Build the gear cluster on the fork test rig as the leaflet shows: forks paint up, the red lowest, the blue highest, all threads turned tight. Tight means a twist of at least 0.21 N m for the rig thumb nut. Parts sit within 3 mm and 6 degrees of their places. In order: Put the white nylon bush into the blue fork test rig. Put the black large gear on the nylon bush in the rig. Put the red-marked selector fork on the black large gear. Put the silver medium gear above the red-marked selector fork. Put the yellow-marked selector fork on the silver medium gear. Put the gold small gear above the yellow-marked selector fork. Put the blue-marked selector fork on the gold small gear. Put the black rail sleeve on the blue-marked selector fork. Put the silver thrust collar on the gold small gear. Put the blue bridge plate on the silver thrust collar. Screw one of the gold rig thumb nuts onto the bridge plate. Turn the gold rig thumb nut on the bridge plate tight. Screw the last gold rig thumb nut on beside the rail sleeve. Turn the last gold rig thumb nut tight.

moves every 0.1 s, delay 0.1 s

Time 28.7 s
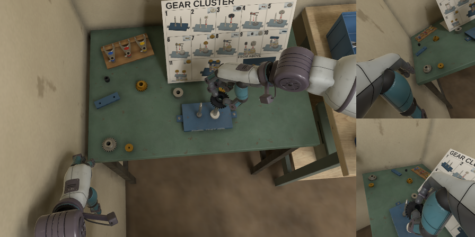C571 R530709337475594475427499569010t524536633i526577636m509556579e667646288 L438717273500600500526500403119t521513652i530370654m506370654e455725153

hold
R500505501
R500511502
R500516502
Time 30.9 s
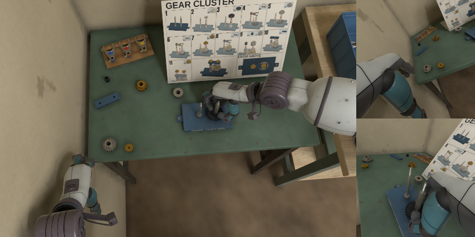C571 R529741338476594475427499568010t525536633i526577636m509556579e661660286 L438717273500600500526500403119t521513652i530370654m506370654e455725153

Li493500499m501561471
Li493500499m502563446
Lm502538453
hold
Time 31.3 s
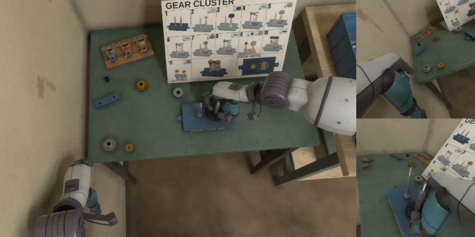C571 R529741338476594475427499568010t525536633i526577636m509556579e661660286 L438717273500600500526500403092t521514652i523371653m507433624e455725153

Lm501503491
Lm501501493
hold
Lm500500497
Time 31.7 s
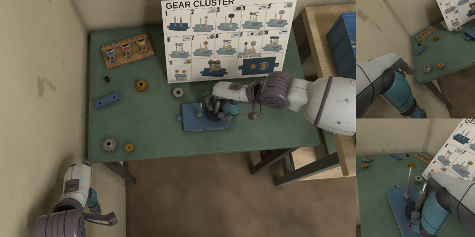C571 R529741338476594475427499568010t525536633i526577636m509556579e661660286 L438717273500600500526500403085t521514652i522371653m509446596e455725153

hold
hold
R501501500t501514494i503486492 L506497513500498499500t500499500i500505501
Rt500506498i501493497 L512493527501496498500t500496501i500511502
Rt500499500i500499500 L518489540501495497500t500493501i500513501
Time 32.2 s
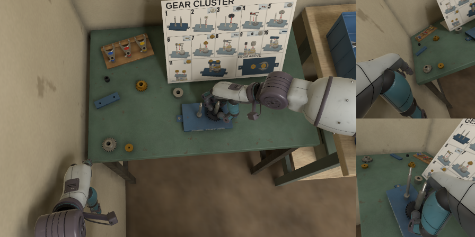C571 R529741338476594475427499568010t525536633i526577636m509556579e662660286 L439717275501600500527500404084t521514652i522372653m509446593e456725155

Ri500501500 L521489545501494496500t500491501i500512501
R500501500t500499500i500501500 L523487548502493496500t500490500i500511500
R500499500t500499500i500501500 L523488548502492496500t500490500i500510500
R500488500t500498500i500502500 L523487548502492496500t500489500i500511495
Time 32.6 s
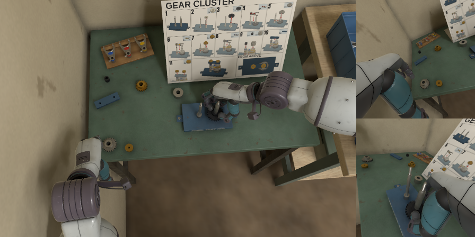C571 R529741338476594475427500568012t525534633i526578636m509556579e662660286 L447712293506600502535499406066t522503653i522389655m509446593e459725175

R500474500t500494501i499506499m500499502 L523487548502493496500t500489500i501510489
R500461500t500494500i499508499m500499507 L523487548503493496500t500490498i502510484
R500456500t500498500i499506500m500500507e507479504 L523488547503493496500t501490492i503508486
R499453500i500502500m500500507e507477505 L523488547503493497500t502489484i502509492e512488539
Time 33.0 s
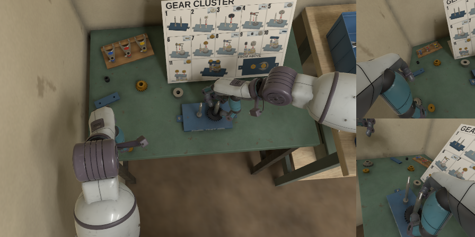C571 R529732338476594475427500568020t525529634i526584635m509555582e664656287 L457706313512599505545499411044t522489653i523404643m509446593e467723196

R502453498500500499500m500500507e508477503 L523487547503493497500t502490482i502509497e503484536
R513459490503503496500m500499506e518477497 L523488548503493496500t501492488i501506499e496481533
R526465481506507493500 L523489548504493496500t500492495i500504500e497480533
R537472475509509491500 L522489547504493497500t500491499i500502500e497479532
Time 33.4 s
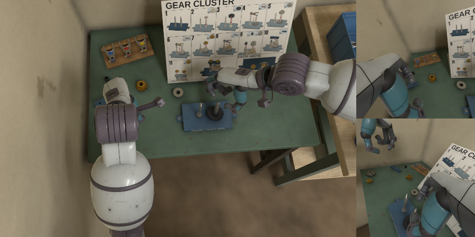C571 R531713336477595477428500570020t525530634i525586635m509555591e668647287 L467701333517598510554499416025t524476634i526415635m509446593e469716213

R542476471509510489500m500500501 L521492548504493497500t500498501i501505498m500500498e496478531
R543479470509511487500 L513500550503492497500t500501500i500501500m500499500e491475528
R540482472508510487500 L504511550503491497500t500499500m500500501e495478525
R531485478506508489500 L493523547503492498500t500497498i500501500m500500501e491480519
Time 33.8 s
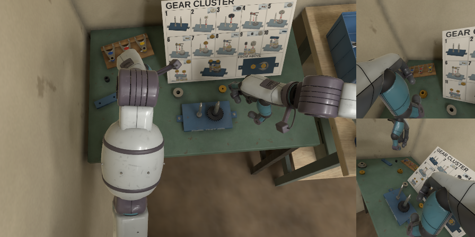C571 R548702325489599492440499580020t525530634i526586635m509554593e682639280 L476698353520597515563499422018t524471634i526419634m509446592e467706227

R522490485504506492500 L487532542502493499500t501490497i501508497m500500497e495485514
R511496492502503495500 L480537536502493500500t500498500i500499500m500500499e501490512
L480538534502493500500m500500501e500488512
L478541533501494500500e496484513
